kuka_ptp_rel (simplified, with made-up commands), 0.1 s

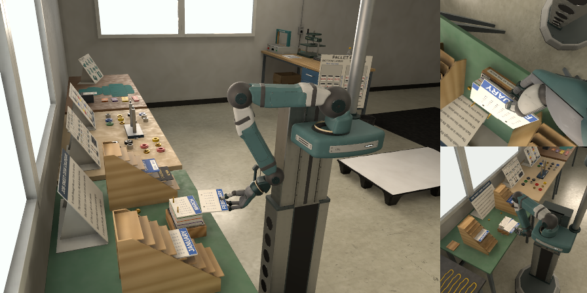R joints 110 81 130 -81 172, -85 -367 970, -26 -96 -5, -9 8 -99, 0, tips 15 40 124, 21 54 124, 4 54 125. Torso joints 918. Base. Camera 1142 -816 1750, -87 31 -38, 32 95 2

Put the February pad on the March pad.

PTP_REL {A1 -0.12, A2 0.02, A3 0.03, A4 -0.06, A5 0.05}
SET_base({forward -22.5, left 0.0, turn_left 0.03})
